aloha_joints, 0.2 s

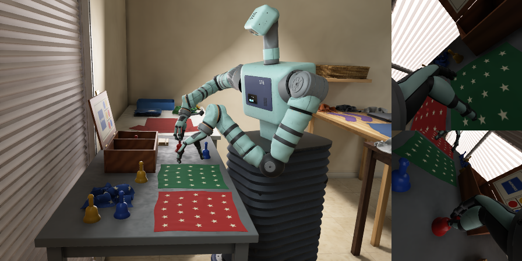R joints -27 77 7 133 79 -45 8, 315 -339 68, 0 0 -100, 81 59 0, 4, tips 13 33 105, 19 48 104, 3 50 104. L joints 26 -1 -40 118 31 -132 89, 405 -2 80, 0 0 -100, -100 0 0, 81, tips 13 10 103, 18 -89 104, 3 -89 105. Torso joints 216. Base. Camera 874 1062 478, -40 -88 -24, -91 41 3
[0.462, -0.022, -0.702, 2.056, 0.535, -2.311, 1.556, 1.00, 0.013, 0.010, 0.103, 0.018, -0.089, 0.104, 0.003, -0.089, 0.105, -0.466, 1.350, 0.123, 2.319, 1.375, -0.783, 0.141, 0.05, 0.013, 0.033, 0.105, 0.019, 0.048, 0.104, 0.003, 0.050, 0.104, 0.216, 0.000, 0.000, 0.000]

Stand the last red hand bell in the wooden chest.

[0.461, -0.021, -0.702, 2.057, 0.535, -2.311, 1.556, 1.00, 0.013, 0.010, 0.103, 0.018, -0.089, 0.104, 0.003, -0.089, 0.105, -0.500, 1.380, 0.183, 2.338, 1.411, -0.786, 0.153, 0.00, 0.013, 0.044, 0.101, 0.018, 0.043, 0.102, 0.004, 0.045, 0.102, 0.216, 0.000, 0.000, 0.000]
